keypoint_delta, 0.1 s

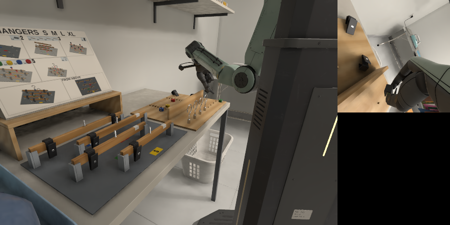R 234 252 1071, 40 91 -11, 27 -1 96, 8, tips 20 36 148, 21 72 150, 8 54 77, -13 50 68. Base. Camera 346, 1 36 93, 100 -2 0

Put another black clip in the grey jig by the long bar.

R478461481497503512494502497t501512497i502489497m500500500r500500500 B500500500
